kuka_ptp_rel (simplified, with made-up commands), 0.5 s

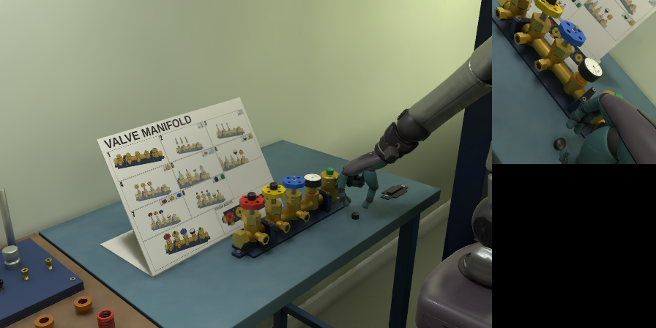R joints 22 2 1 130 55 29 -86, 416 -47 45, 0 0 -100, 94 34 0, 29, tips 15 25 124, 24 69 125, 6 69 125, -10 40 66, -22 39 60. Torso joints 604. Base. Camera -217 966 632, 65 -65 -38, -71 -70 -1

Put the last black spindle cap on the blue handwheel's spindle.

PTP_REL {A1 0.71, A2 4.69, A3 1.08, A4 1.66, A5 10.29, A6 -3.55, A7 -11.45}
GRIP(29.3)
